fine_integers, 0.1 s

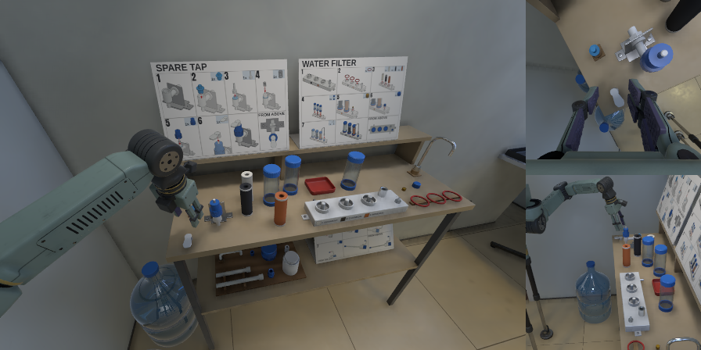R 694 79 100, 32 -2 -95, -50 -85 -15, 48. Base. Camera 241 -22 516, 80 -20 -57, -25 -97 0
69408,7948,9998,-29199,8214,-4798,4812,0,0,0

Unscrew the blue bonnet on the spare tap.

69836,6148,12582,-27596,12807,-3168,4814,15,-1,0
